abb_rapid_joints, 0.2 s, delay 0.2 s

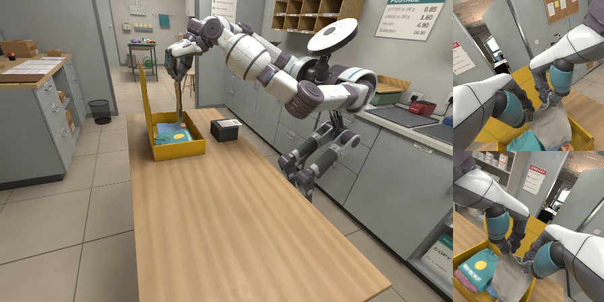R joints -23 146 65 77 101 -44 34, 964 -124 295, 14 21 -97, 96 21 18, 0, tips 20 50 154, 31 65 156, 5 64 155. L joints 127 18 -61 72 59 -75 40, 965 -55 299, 14 -21 -97, -96 20 -18, 0, tips 20 -52 153, 31 -66 155, 7 -65 154. Torso joints 295. Base. Camera 1177 951 525, -37 -77 -52, -92 39 7
T_ROB_R: MoveAbsJ [-22.6,145.7,64.7,77.1,101.2,-43.9,33.9], vmax, fine, tool0;
T_ROB_R: g_MoveTo 0.0;
T_ROB_R: Set_thumb [19.5,50.1,153.5];
T_ROB_R: Set_index [31.4,64.8,155.7];
T_ROB_R: Set_middle [5.0,63.6,155.1];
T_ROB_L: MoveAbsJ [126.7,17.6,-61.5,72.0,58.9,-74.6,40.5], vmax, fine, tool0;
T_ROB_L: g_MoveTo 0.0;
T_ROB_L: Set_thumb [19.7,-51.6,152.9];
T_ROB_L: Set_index [30.9,-66.2,155.2];
T_ROB_L: Set_middle [6.8,-65.2,154.2];
Set_torso [294.6];
Set_base [0.0,0.0,0.0];

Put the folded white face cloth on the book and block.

T_ROB_R: MoveAbsJ [-22.7,145.6,64.4,77.3,100.9,-43.6,34.1], vmax, fine, tool0;
T_ROB_R: Set_thumb [26.3,89.5,133.9];
T_ROB_R: Set_index [27.9,37.2,142.4];
T_ROB_R: Set_middle [7.0,49.1,147.2];
T_ROB_L: MoveAbsJ [126.4,17.8,-61.5,72.1,58.8,-74.4,40.4], vmax, fine, tool0;
T_ROB_L: Set_thumb [26.5,-88.3,134.3];
T_ROB_L: Set_index [28.3,-39.3,142.2];
T_ROB_L: Set_middle [7.1,-53.3,147.7];
Set_base [0.0,-0.1,0.0];
